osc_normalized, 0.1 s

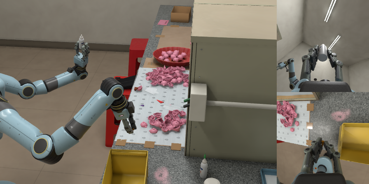R 482 -625 929, 35 2 -94, -58 -78 -23, 5. L 649 49 1040, -11 -39 91, -40 86 32, 26. Camera -256 -1681 1809, 52 71 -48, 80 -60 -1

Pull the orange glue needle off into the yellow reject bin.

[-0.054, -0.114, -0.023, -0.092, 0.058, 0.022, 0.88, 0.000, 0.000, 0.000, 0.000, 0.000, 0.000, 1.00]
